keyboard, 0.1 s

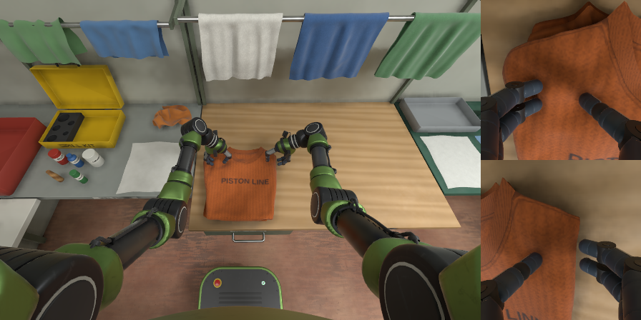R 157 845 523, -31 95 0, 95 31 0, 40, tips 0 -29 146, 12 28 147, -12 28 147. L -102 834 512, -1 100 0, 100 1 0, 39, tips 0 29 145, 12 -28 146, -12 -28 147. Base. Head 0 58. Camera 1699, 0 85 53, 100 0 0

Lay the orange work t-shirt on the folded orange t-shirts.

R> f1
